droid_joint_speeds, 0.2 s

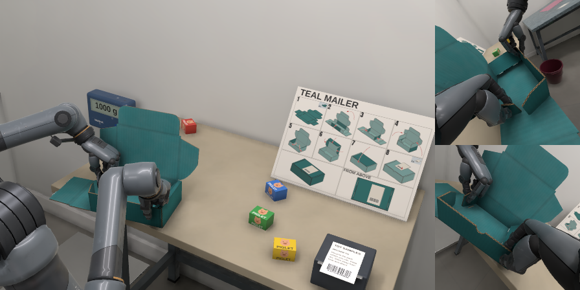R joints 7 21 -20 122 16 -77 18, 536 -143 47, 7 10 -99, 96 27 10, 0, tips 17 32 123, 23 46 122, 6 45 63, -14 43 56. L joints 38 34 -34 95 71 -71 -26, 584 53 38, -5 -7 -100, -34 94 -5, 0, tips 11 -38 122, 24 -48 124, 6 -45 63, -14 -43 56. Torso joints 623. Base. Camera -275 -765 801, 78 41 -48, 49 -87 5

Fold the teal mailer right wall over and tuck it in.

[0.29, 0.00, -0.02, -0.20, 0.15, -0.46, 0.05, 1.00, -0.002, -0.005, 0.001, 0.000, 0.006, 0.003, 0.000, 0.000, 0.000, 0.000, 0.000, 0.000, 0.01, 0.00, 0.00, -0.01, 0.00, 0.00, 0.00, 1.00, 0.000, 0.000, 0.000, 0.000, 0.000, 0.000, 0.000, 0.000, 0.000, 0.000, 0.000, 0.000, 0.000, 0.000, 0.000, 0.00]
